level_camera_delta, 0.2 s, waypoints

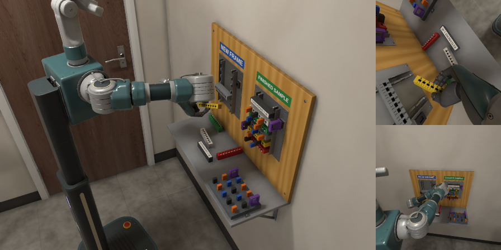R 58 904 1296, 89 15 43, 7 89 -46, 16, tips 15 29 124, 24 61 125, 6 61 125, -10 42 57, -22 42 51. Base. Camera 1974, -2 62 79, 100 3 0

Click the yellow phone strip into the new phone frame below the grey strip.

R511484496514512494485t501511497i499494498m500495498r500500500l501500500 B500500500
